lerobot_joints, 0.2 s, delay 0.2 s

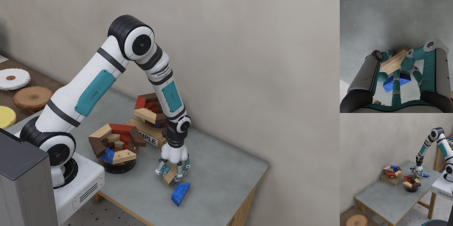R joints 21 40 116 0 24 68, 490 -165 26, 0 0 -100, 1 -100 0, 43, tips 0 -26 151, 26 -8 108, 18 25 150, -18 25 149, -25 -9 108. Torso joints 756. Base. Camera -457 -633 1048, 72 38 -58, 52 -85 8
{"j1.pos": 21.2, "j2.pos": 39.6, "j3.pos": 115.8, "j4.pos": 0.4, "j5.pos": 24.3, "j6.pos": 67.8, "grip.pos": 27, "thumb_x.pos": 0.0, "thumb_y.pos": -26.0, "thumb_z.pos": 151.4, "index_x.pos": 25.7, "index_y.pos": -8.1, "index_z.pos": 108.2, "middle_x.pos": 17.9, "middle_y.pos": 25.2, "middle_z.pos": 149.6, "ring_x.pos": -17.9, "ring_y.pos": 25.4, "ring_z.pos": 149.5, "little_x.pos": -25.3, "little_y.pos": -8.6, "little_z.pos": 108.3, "t1.pos": 755.8, "forward.pos": 0.0, "left.pos": 0.0, "turn_left.pos": 0.0}

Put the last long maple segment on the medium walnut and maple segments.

{"j1.pos": 20.1, "j2.pos": 33.4, "j3.pos": 118.8, "j4.pos": 0.3, "j5.pos": 27.6, "j6.pos": 69.2, "grip.pos": 18, "thumb_x.pos": 0.0, "thumb_y.pos": -21.8, "thumb_z.pos": 151.9, "index_x.pos": 25.8, "index_y.pos": -8.1, "index_z.pos": 108.1, "middle_x.pos": 16.9, "middle_y.pos": 22.2, "middle_z.pos": 149.6, "ring_x.pos": -16.2, "ring_y.pos": 23.0, "ring_z.pos": 149.0, "little_x.pos": -25.8, "little_y.pos": -8.7, "little_z.pos": 108.5, "t1.pos": 755.9, "forward.pos": 0.0, "left.pos": 0.1, "turn_left.pos": 0.0}
